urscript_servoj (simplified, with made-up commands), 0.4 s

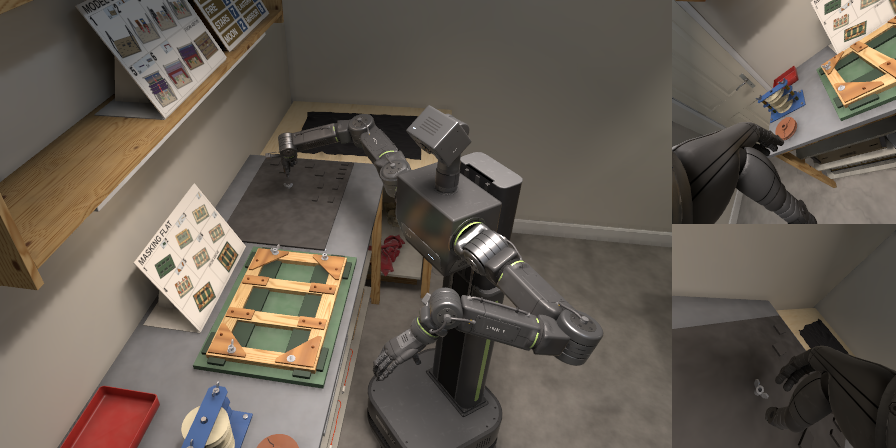R joints 70 106 -87 75 62 -72 90, 222 -779 106, 0 2 -100, -36 -93 -1, 28, tips 12 19 105, 20 59 105, 5 60 105, -8 34 56, -19 34 49. L joints 155 93 -139 129 84 -70 23, 421 330 227, 0 0 -100, -96 26 0, 81, tips 13 10 103, 18 -89 104, 3 -90 105, -11 -90 102, -24 -88 86. Torso joints 723. Base. Camera 894 988 1243, -36 -72 -60, -88 47 -3
right: servoj([1.2207, 1.8465, -1.5251, 1.3133, 1.0839, -1.2575, 1.5726])
right: rq_move(165)
right: set_thumb([0.012, 0.019, 0.105])
right: set_index([0.020, 0.059, 0.105])
right: set_middle([0.005, 0.060, 0.105])
right: set_ring([-0.008, 0.034, 0.056])
right: set_little([-0.019, 0.034, 0.049])
left: servoj([2.7102, 1.6292, -2.4217, 2.2458, 1.4624, -1.2299, 0.4062])
left: rq_move(0)
left: set_thumb([0.013, 0.010, 0.103])
left: set_index([0.018, -0.089, 0.104])
left: set_middle([0.003, -0.090, 0.105])
left: set_ring([-0.011, -0.090, 0.102])
left: set_little([-0.024, -0.088, 0.086])
set_torso([0.723])
set_base([0.000, 0.000, 0.0000])

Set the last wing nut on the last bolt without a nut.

right: servoj([1.1592, 1.6942, -1.6635, 1.0295, 1.1790, -1.1189, 1.6407])
right: set_ring([-0.008, 0.033, 0.055])
right: set_little([-0.018, 0.034, 0.049])
set_base([0.000, 0.000, -0.0005])
